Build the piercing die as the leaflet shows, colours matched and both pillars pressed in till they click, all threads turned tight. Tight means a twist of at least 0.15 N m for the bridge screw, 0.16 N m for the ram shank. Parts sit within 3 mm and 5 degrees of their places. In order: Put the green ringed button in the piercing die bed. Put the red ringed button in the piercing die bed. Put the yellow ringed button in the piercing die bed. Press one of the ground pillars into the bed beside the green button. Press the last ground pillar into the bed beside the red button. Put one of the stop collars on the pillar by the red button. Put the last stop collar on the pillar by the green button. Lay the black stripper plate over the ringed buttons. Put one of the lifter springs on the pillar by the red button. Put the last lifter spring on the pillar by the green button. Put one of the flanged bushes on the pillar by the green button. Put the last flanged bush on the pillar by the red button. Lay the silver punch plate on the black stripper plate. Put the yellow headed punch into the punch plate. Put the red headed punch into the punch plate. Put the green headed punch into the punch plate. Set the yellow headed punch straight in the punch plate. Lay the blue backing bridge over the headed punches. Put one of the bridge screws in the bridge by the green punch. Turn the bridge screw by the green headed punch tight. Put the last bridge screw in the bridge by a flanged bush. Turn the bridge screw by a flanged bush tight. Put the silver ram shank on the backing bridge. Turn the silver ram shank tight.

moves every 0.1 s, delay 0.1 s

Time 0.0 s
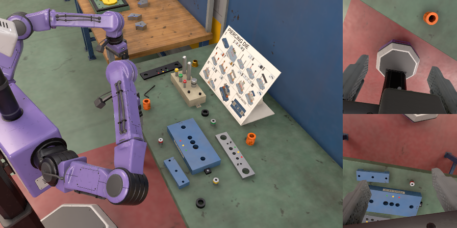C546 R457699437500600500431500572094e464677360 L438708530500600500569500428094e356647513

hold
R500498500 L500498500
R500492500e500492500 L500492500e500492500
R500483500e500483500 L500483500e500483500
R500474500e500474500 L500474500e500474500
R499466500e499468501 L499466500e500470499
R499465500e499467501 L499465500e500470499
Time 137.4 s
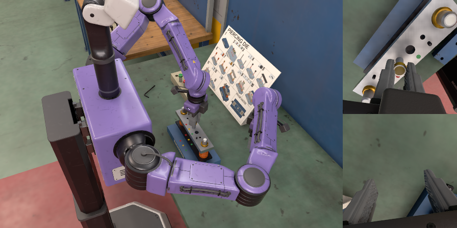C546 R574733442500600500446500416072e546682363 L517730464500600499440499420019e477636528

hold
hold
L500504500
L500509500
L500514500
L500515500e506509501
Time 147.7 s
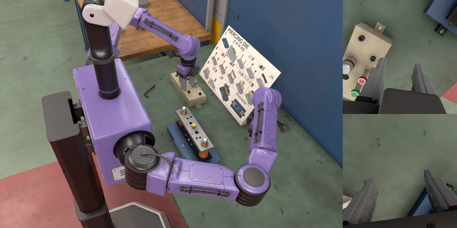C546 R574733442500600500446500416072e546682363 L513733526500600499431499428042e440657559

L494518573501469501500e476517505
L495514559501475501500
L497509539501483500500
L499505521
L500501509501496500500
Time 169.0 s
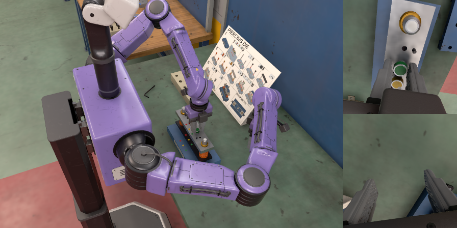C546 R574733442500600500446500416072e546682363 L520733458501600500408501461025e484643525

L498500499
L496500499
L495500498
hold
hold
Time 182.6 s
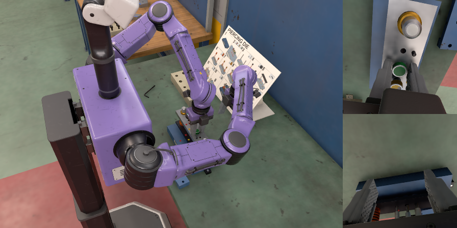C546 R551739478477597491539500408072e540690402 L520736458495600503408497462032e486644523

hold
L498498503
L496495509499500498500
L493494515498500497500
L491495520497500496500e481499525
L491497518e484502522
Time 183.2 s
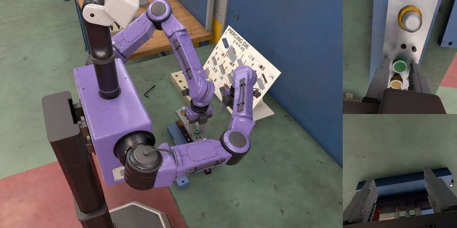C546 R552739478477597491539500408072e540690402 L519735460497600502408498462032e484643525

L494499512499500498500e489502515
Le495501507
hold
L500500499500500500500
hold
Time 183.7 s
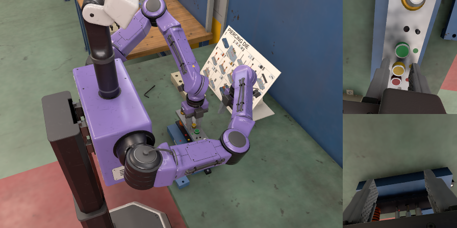C546 R551739478477597491539500408072e540690402 L517734465500600500408500461032e480644531

L500500500500500500468
hold
hold
hold
hold
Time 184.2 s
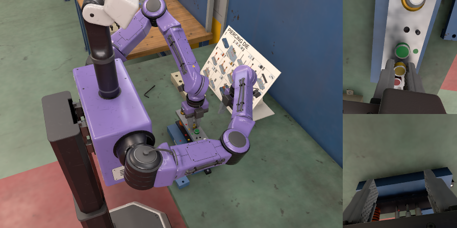C546 R551739478477597491539500408072e540690402 L517734464500600500408500462019e480644531

hold
hold
hold
L501500501
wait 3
L500499500501500501500
L500498500
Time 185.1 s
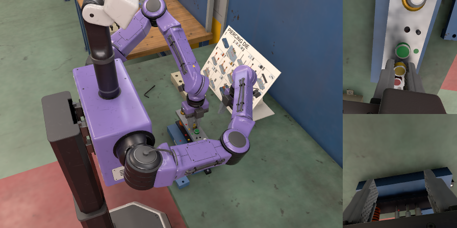C546 R551739478477597491539500408072e540690402 L517734465499600500408499462019e480644531

L500498500502500502500
L500498500502500503500
hold
hold
hold
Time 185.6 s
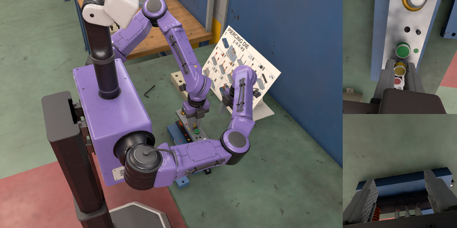C546 R551739478477597491539500408072e540690402 L517734465497600502408498461019e481643530

hold
L500501500
L500502500
L500504500
L500505500
L500505500
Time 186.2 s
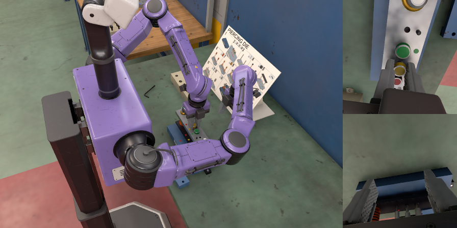C546 R551739478477597491539500408072e540690402 L517734465496600502408497461019e481643529

L500504500
hold
hold
hold
R504499493500505499500 L499500500500500500517
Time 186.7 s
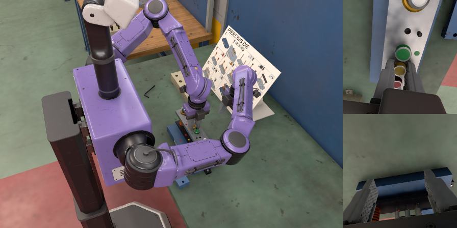C546 R551739478477597491539500408072e540690402 L517736464496600502408497462019e482644529

R510497485501512497500
R521494470501524494500
R529492457502535491500e517495442 L500498499
R537490446501543489500e515493432 L500490498
R540490440501547488500e511491429 L499482497
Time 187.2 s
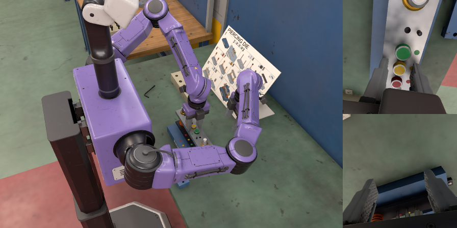C546 R558737469482598497515499401072e544688393 L517736465496600502408497462036e482644529

R540489438499548488500e506487433 L495478490
R538490440497547489500e502485442 L490480483500499499534
R532491450497539491500e500485457 L487488476
R524493462497530493500e499488471 L485495471500498499500
R515496477498518496500 L481502463499497499500
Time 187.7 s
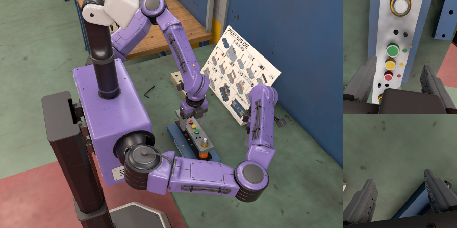C546 R572733447497600502456500410072e546684368 L514729459497600502408498461070e481640527

L478506457499497499500
L479508461499497499500
L483508469
L487508477e509501483
L489510481499499499500
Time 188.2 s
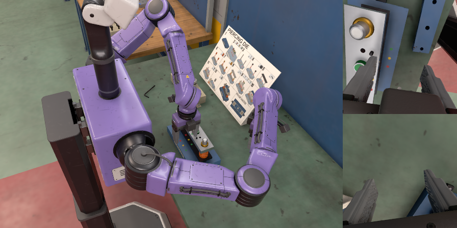C546 R574733442500600500446500416072e546682363 L507731445498600502409499458070e485637516

L489519480
L488530477499498499500
L486545472e523517464
L484555468499498499500e525524457
L485553471499498499500
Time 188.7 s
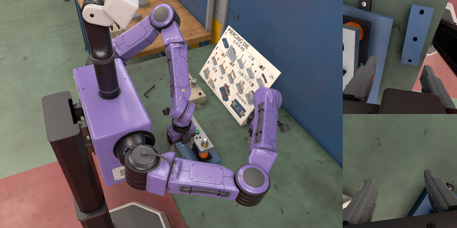C546 R574733442500600500446500416072e546682363 L502741437499600501410500456070e490639507

L488543477
L492527487
hold
L498505498
hold
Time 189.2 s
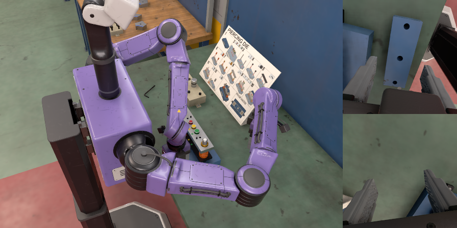C546 R574733442500600500446500416072e546682363 L498755430500600500411500454070e496646495

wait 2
L500507500
L500514500
L500523500
L500528500500499500500e508518492
L500527499e508519494
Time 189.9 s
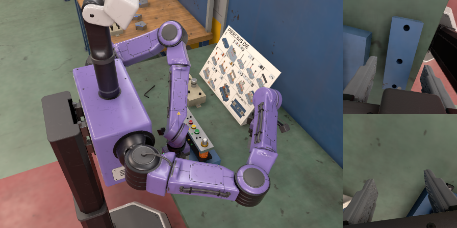C546 R574733442500600500446500416072e546682363 L498758430500600500411500454070e497648493

L500522500e508521500
L500514500e505514501
hold
hold
hold
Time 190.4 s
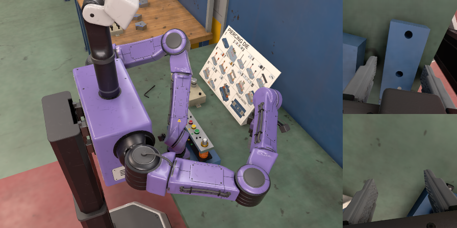C546 R574733442500600500446500416072e546682363 L498766430500600500411500454070e499654492

hold
L500500500500500500460
L500500500500500500460
L500500500500500500460
L499500500500500500460
L499500500500500500490
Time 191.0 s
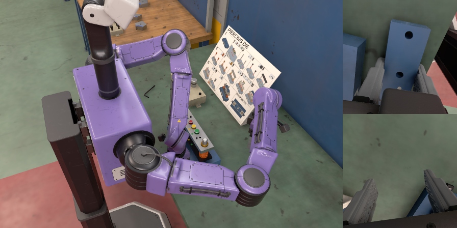C546 R575733442500600500446500416072e546682363 L498766430500600500411500454046e499655492

L499500500500500500490
L499500500500500500490
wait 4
L500491500
L501480501
L504461507
L508445514500501500500e485470533
L513432525500502500500e478466547
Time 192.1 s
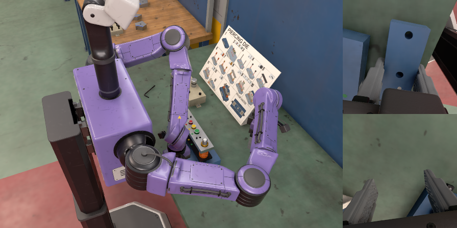C546 R575733442500600500446500416072e546682363 L499760431500600500411500454046e498652493

L517428533
L519431536499503500500
L517440535
L514454528500502500500
L511467521e483492525
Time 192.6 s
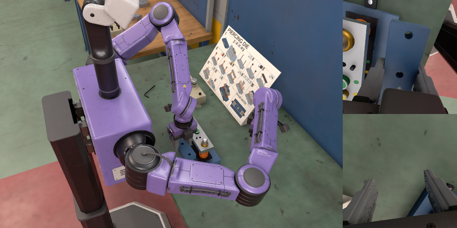C546 R575733443500600500446500416072e546682363 L505736442500600499410499456046e489640512

L510474519501501500500e486496522
L511476520500502500500e486498522
L512477521
L511480522
L511483523500501499500
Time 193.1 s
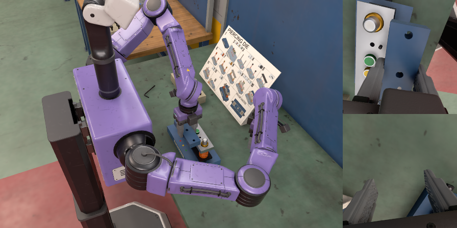C546 R575733442500600500446500416072e546682363 L509726450499600500409499458046e483637521

L512486525
L513492526500502500500
L514500526500502500500
L512509524
L510514521e499514513
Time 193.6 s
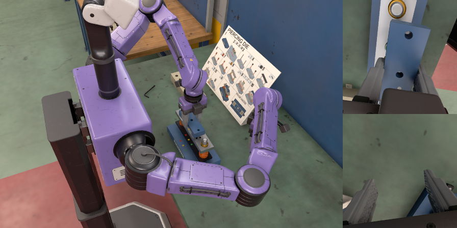C546 R575733442500600500446500416072e546682363 L515724460500600499408499460046e478638529

L507511515500501500500
L503506508
hold
hold
hold
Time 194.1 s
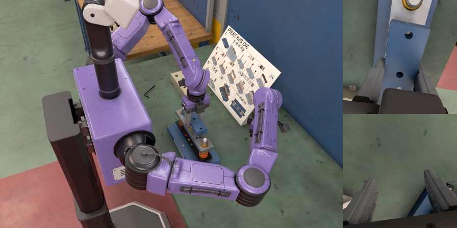C546 R575733443500600500446500416072e546682363 L517728465500600499408499461046e478642532

hold
hold
L499497499
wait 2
L499503498
L500509498500499499500
L500513498
L500514499
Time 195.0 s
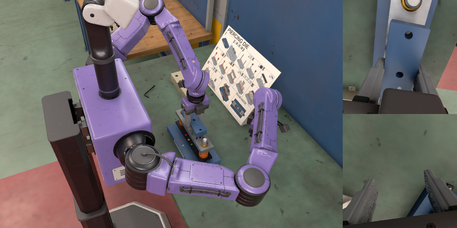C546 R575733442500600500446500416072e546682363 L517729464500600499408500461046e478642532

L499512500
L499510500
L499506500
L499506499
hold
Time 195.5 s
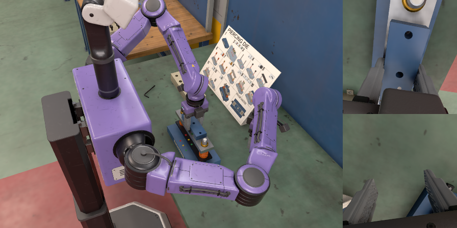C546 R574733443500600500446500416072e546682363 L517734464501600500408500461046e480644531

hold
hold
L499501499500500500516
hold
hold
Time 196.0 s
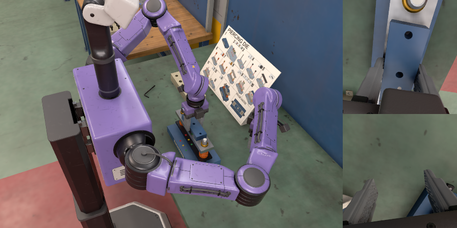C546 R574733443500600500446500416072e546682363 L517735464500600499408500461061e480644531

hold
L500498500
L500489500
L500478502500499500500e492492503
L502465510500496500500e483487509
L503460524500493500500e474486516
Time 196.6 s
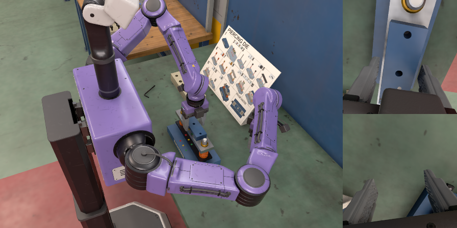C546 R575733442500600500446500416072e546682363 L517732464500600499408500460062e479643531

L507470546500486500500e466492526
L510487566500481500475e462502533
L512505580500476501500e462512537
L513516585500474501500e464518535
L513525585501474501500e469522531
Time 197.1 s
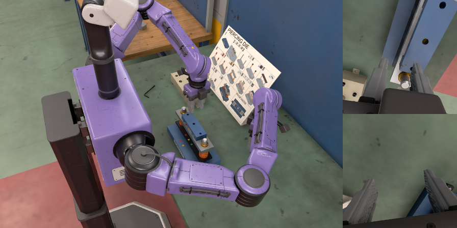C546 R574733442500600500446500416072e546682363 L520723481501600499417500445037e467641541

L513531584501475500500e473523526
L513537582501475500500e478526523
L513540581501475500500e483526519
L512542580501476500500e487527516
L512541577501477500500e492525512
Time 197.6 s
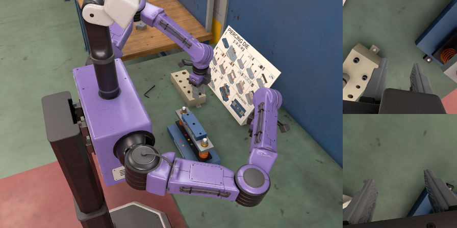C546 R574733442500600500446500416072e546682363 L526734512500600499440499420037e457650552

L509535565501481500500
L507527550501485500500
L504516531501491500500
hold
hold
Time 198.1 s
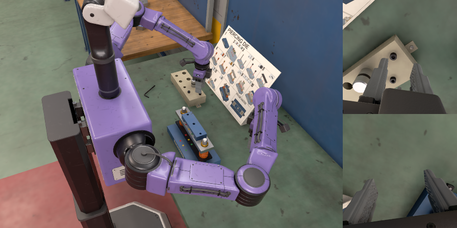C546 R574733443500600500446500416072e546682363 L529747536500600499461499408037e455658555

hold
hold
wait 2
L501506500
L501511500
L501518501
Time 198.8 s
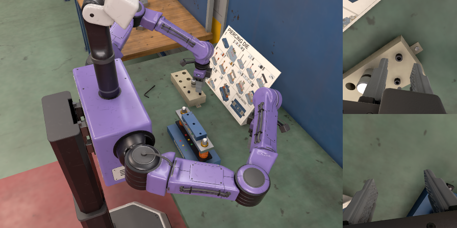C546 R574733442500600500446500416072e546682363 L530748537500600500462500408037e455658556

L501521501
L500521501
L500518500
L500511500
hold
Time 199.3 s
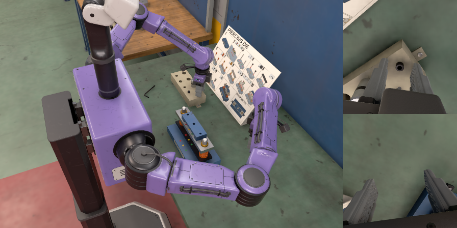C546 R574733443500600500446500416072e546682363 L530755538500600500462500408037e458660555

hold
hold
L500500500500500500463
hold
hold
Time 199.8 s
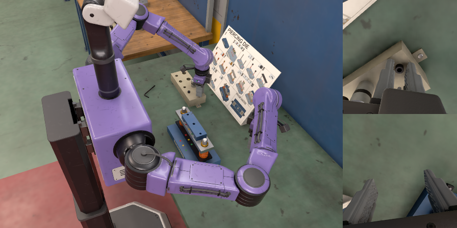C546 R574733442500600500446500416072e546682363 L530756538500600500462500408012e458661555

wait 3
L500491500e497499501
L500480500e492495502
L500462499500499500500e489487501
L500449495500496500500e486480500
L498446480500485500500
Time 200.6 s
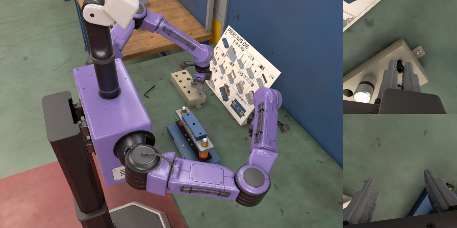C546 R575733443500600500446500416072e546682363 L530750538500600500462500407012e457660555

L497450462500471500500
L495459443500457500500
L495466430500447501500e515458475
L494470423500442501500e520455467
L493472420500439501500e522453460
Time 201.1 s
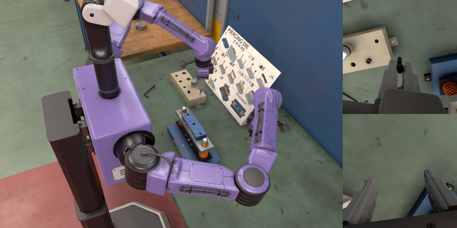C546 R574733443500600500446500416072e546682363 L529732521500600500506500400012e456647551

L493472419500438500500e521451453
L493473419499438500500
L493473419499438500500
L494474419499438500500e514455432
L494476418499437500500e510459427
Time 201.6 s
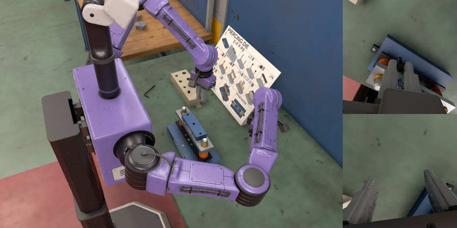C546 R574733442500600500446500416072e546682363 L526722490500600501577500436012e464628533

L494478417500436499500e506465423
L494484417500437499500e504471420
L494490420500440499500e502479421
L495501436499452500500
L497510456499467500500
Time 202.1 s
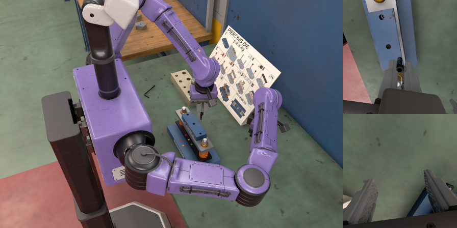C546 R574733442500600500446500416072e546682364 L523715459500600501599500513012e466615503

L498512477498482500500
L500508490
hold
hold
hold
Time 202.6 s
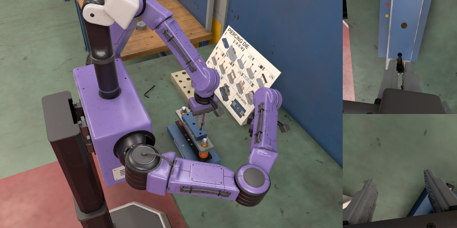C546 R574733443500600500446500416072e546682363 L523718451500600500594500534012e467614492

hold
L501505499
L501510499
L501514499
L500515499
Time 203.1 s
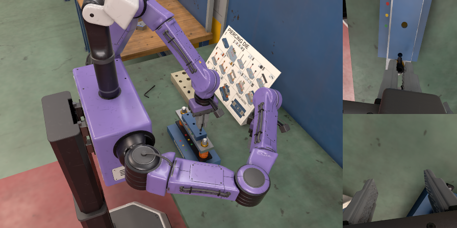C546 R574733442500600500446500416072e546682363 L523719451500600500594500534012e468614491

L500514499
L500512500
hold
hold
hold
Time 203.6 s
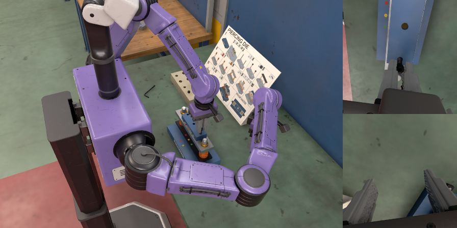C546 R574733442500600500446500416072e546682363 L523724451500600500594500534012e471616490

hold
L500505500
L500510500
L500514500
L500514500500504500500
L499510499500524500500e511508510
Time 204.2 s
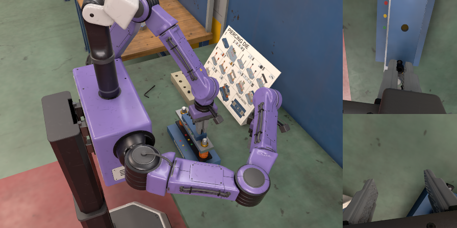C546 R574733442500600500446500416072e546682363 L523727451500600500594500534012e472617489

L499506500500548500500e514512524
L499503499500568500500e517516536
L499503499500578500500
L499503499500581500500e519524542
L499503499500582500500
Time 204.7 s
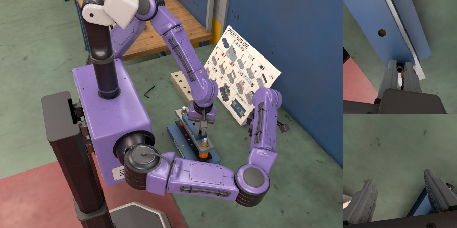C546 R574733443500600500446500416072e546682363 L523728451500600501594500467012e476621496

L500503499499583501500e518531542
L500503499499583501500e517534539
L500503499499583501500
L500503499500583501500e515537533
L500502499500583500500
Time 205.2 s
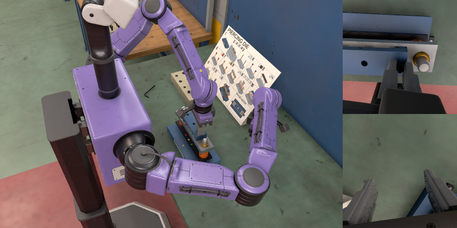C546 R574733443500600500446500416072e546682363 L522728451500600500515500401012e483631511

L501502499500583501500e513539528
L501502499499583501500
L501502499499583501500e511540522
L501502498499583500500
L501502498499583500500e508539518
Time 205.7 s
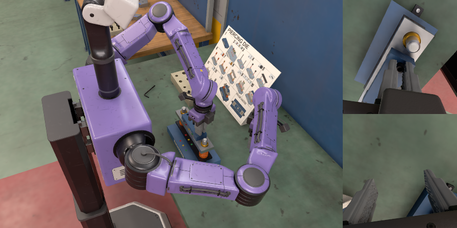C546 R574733443500600500446500416072e546682363 L522728451500600500419500441012e487644521

L501502498500583500500
L500502498500583500500e507539512
L500502498500583500500
L500502498500583501500e505540510
L500502498500583501500
